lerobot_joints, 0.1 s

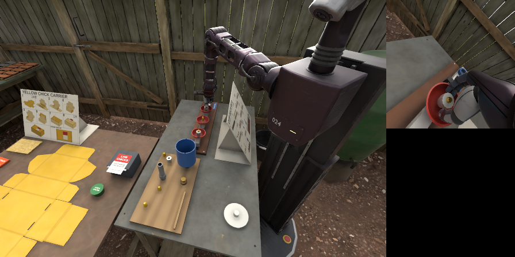R joints 7 108 -98 103 -142 25 -5, 19 -580 102, 8 12 -99, -58 -80 -14, 34, tips 12 16 104, 20 62 105, 5 63 106, -8 34 55, -19 34 49. Torso joints 731. Base. Camera 603 221 758, -39 -65 -65, -85 53 -3
{"j1.pos": 7.0, "j2.pos": 108.3, "j3.pos": -98.2, "j4.pos": 103.5, "j5.pos": -142.1, "j6.pos": 24.6, "j7.pos": -4.8, "grip.pos": 42, "thumb_x.pos": 12.2, "thumb_y.pos": 16.3, "thumb_z.pos": 104.2, "index_x.pos": 19.9, "index_y.pos": 62.5, "index_z.pos": 105.3, "middle_x.pos": 5.1, "middle_y.pos": 62.9, "middle_z.pos": 105.7, "ring_x.pos": -8.5, "ring_y.pos": 34.3, "ring_z.pos": 55.3, "little_x.pos": -18.6, "little_y.pos": 33.7, "little_z.pos": 49.0, "t1.pos": 730.9, "forward.pos": 0.0, "left.pos": 0.0, "turn_left.pos": 0.0}

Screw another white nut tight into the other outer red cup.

{"j1.pos": 7.0, "j2.pos": 108.3, "j3.pos": -98.5, "j4.pos": 103.2, "j5.pos": -142.3, "j6.pos": 24.3, "j7.pos": -4.7, "grip.pos": 42, "thumb_x.pos": 12.2, "thumb_y.pos": 15.6, "thumb_z.pos": 104.3, "index_x.pos": 19.9, "index_y.pos": 63.1, "index_z.pos": 105.3, "middle_x.pos": 5.1, "middle_y.pos": 62.7, "middle_z.pos": 105.6, "ring_x.pos": -8.5, "ring_y.pos": 34.3, "ring_z.pos": 55.4, "little_x.pos": -17.9, "little_y.pos": 33.5, "little_z.pos": 48.2, "t1.pos": 730.9, "forward.pos": 0.0, "left.pos": 0.0, "turn_left.pos": 0.0}
